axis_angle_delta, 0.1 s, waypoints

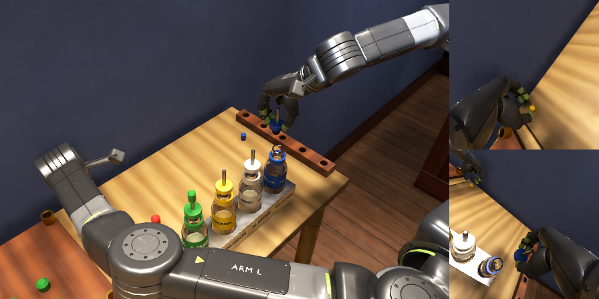R 477 43 207, 0 0 -100, 97 24 0, 25, tips 15 26 124, 24 66 125, 6 66 125, -10 43 56, -22 42 51. L 664 449 50, 0 0 -100, -98 21 0, 27, tips 15 -25 124, 23 -67 125, 6 -68 125, -10 -40 66, -22 -39 60. Base. Camera -27 530 775, 60 -41 -69, -56 -83 0

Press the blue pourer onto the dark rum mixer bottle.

right position: -4.0 2.7 1.0; rotation: -0.12 0.10 -0.99 0.5; gripper: 1.1; thumb: 0.2 2.3 -0.7; index: -0.2 -1.2 -0.4; middle: 0.0 -1.2 -0.5; ring: 0.0 0.1 0.0; little: 0.1 -0.1 0.1
left position: 0.0 -0.1 0.0; gripper: 2.7; thumb: -0.1 0.0 0.0; ring: 0.0 0.0 -0.1; little: 0.1 -0.1 -0.1
base: 0.0 0.0 0.0
